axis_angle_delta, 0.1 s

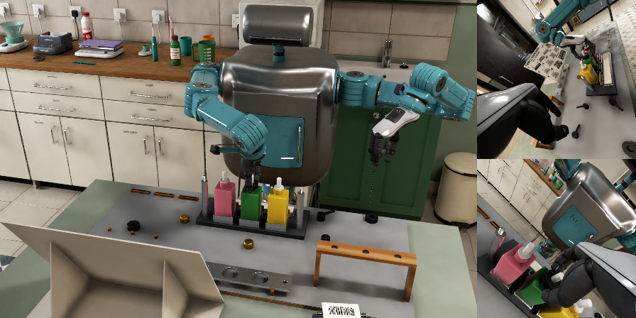R 485 0 152, 1 2 -100, -100 -2 -1, 42, tips 15 19 124, 24 75 125, 7 76 125. L 465 330 254, 0 0 -100, -71 71 0, 11, tips 15 -28 124, 15 -65 126, 6 -43 74. Base. Camera 1622 247 834, -86 -21 -46, -24 97 0

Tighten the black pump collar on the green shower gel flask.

right position: 0.2 0.0 0.2; rotation: -0.02 -0.04 1.00 14.3; thumb: 0.0 0.0 0.0; index: 0.0 0.0 0.0; middle: 0.0 0.0 0.0
left position: 0.0 0.0 0.0; rotation: -0.90 -0.43 -0.03 0.1; gripper: 1.0; thumb: 0.0 0.0 0.0; index: 0.0 0.0 0.0; middle: 0.0 0.0 0.0
